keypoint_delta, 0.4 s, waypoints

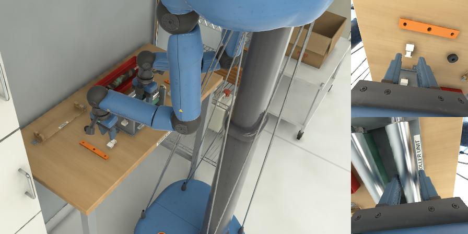R -36 1094 1244, 0 100 0, 83 0 -55, 40. L -162 1090 1052, 11 98 18, -84 0 55, 34. Base. Camera 1992, 6 68 73, 100 -9 0

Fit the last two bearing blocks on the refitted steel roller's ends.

R501493500494500503503501497 L501500500 B500501500
